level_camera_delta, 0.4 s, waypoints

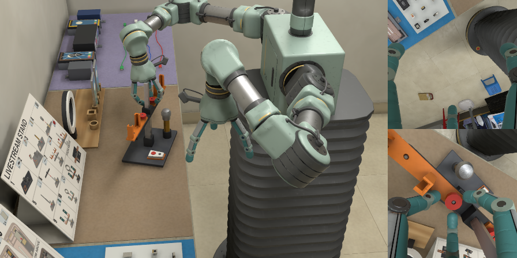R -164 980 1541, 17 99 -1, 2 -1 -100, 38, tips 0 -28 147, 23 13 146, -23 13 147. L 50 770 1002, 0 100 0, -8 0 100, 142, tips 0 82 147, 71 -41 147, -71 -41 147. Base. Camera 1959, -1 59 81, 100 1 0

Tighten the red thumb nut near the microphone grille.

R506500501490465508499t500501500i500499500 L501500501500500500500 B500500500
